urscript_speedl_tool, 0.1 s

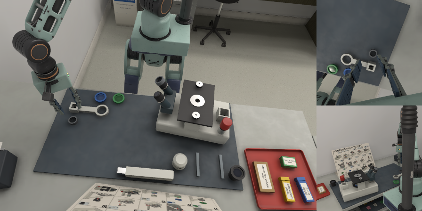R -299 651 425, 4 100 0, -89 3 -45, 52. Base. Camera 767, 4 83 56, 100 -5 0

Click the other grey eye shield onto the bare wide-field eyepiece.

speedl(in_tool([-0.003, 0.021, 0.089, -0.05, -0.02, 0.02]), a=5)
rq_move(159)
set_base([0.000, 0.000, 0.00])
